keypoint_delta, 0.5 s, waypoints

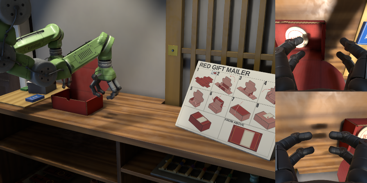R -152 470 1381, -3 99 10, -89 -7 45, 32, tips 18 -24 130, 18 23 130, -18 24 131, -18 -23 130. L -403 453 1550, 0 100 1, -87 0 49, 80, tips 19 49 146, 18 -47 146, -18 -47 147, -18 46 146. Base. Camera 572, 0 31 95, 100 2 0

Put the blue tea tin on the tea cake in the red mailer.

R499500500505500498497499502t500500500i500500500m500500500r500499500 L344495574503500497492501501t499498500i500501500m500501500r500499500 B500500500
